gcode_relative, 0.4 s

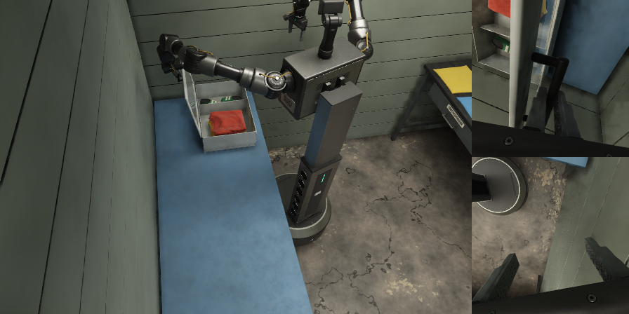R 499 -185 521, 0 0 -100, 99 10 0, 91. L 603 539 432, 17 -30 -94, 33 92 -24, 12. Base. Camera -953 1028 1772, 53 -29 -80, -48 -88 0

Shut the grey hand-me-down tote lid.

T2 G91 G1 X-10.7 Y-30.2 Z6.9 A2.5 B-0.8 C-0.5 S8.8
